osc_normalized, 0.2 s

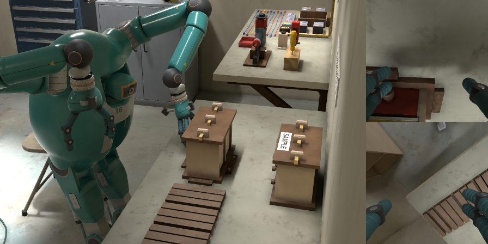R 352 -464 284, 1 0 -100, 42 91 0, 98, tips 0 -58 146, 12 56 147, -12 57 147. L 391 82 39, 30 5 -95, -17 99 0, 98, tips 0 58 145, 12 -57 147, -12 -57 147. Base. Camera 1092 -1368 885, -41 80 -44, 90 45 -2

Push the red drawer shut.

[0.000, 0.000, 0.000, 0.000, 0.000, 0.000, -0.56, 0.000, 0.000, 0.000, 0.000, 0.000, 0.000, 0.000, 0.000, 0.000, -0.029, -0.006, 0.009, 0.000, 0.000, 0.000, -0.56, 0.000, 0.000, 0.000, 0.000, 0.000, 0.000, 0.000, 0.000, 0.000, 0.000, 0.000, 0.000]
